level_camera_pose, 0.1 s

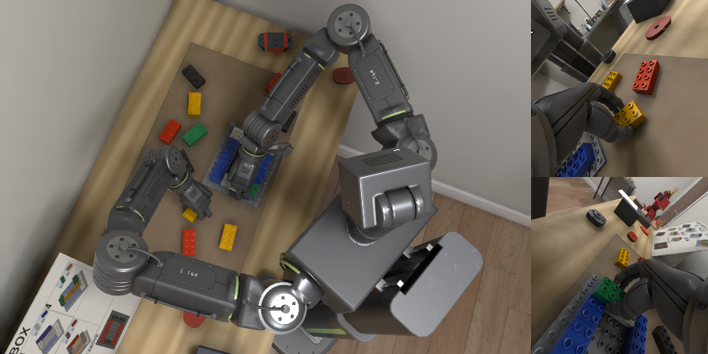R 74 1297 344, -1 100 0, -39 -1 -92, 25, tips 14 18 105, 23 56 104, 8 56 104, -8 36 47, -18 35 43. L -51 1318 288, 0 100 0, -79 0 61, 27, tips 13 -19 104, 20 -58 105, 5 -58 105, -8 -35 47, -18 -35 43. Base. Camera 1346, 9 96 27, 100 -10 0
R519824336499600500461499408025t500500500i500500500m500500500r500500500l500500500 L487829322500600500421500561027t500500500i500500500m500500500r500500500l500500500 B500500500

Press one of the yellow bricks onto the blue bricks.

R519824336500600500461500408021t500499500 L487830322500600500421500561012t501485496i499509498m500509497
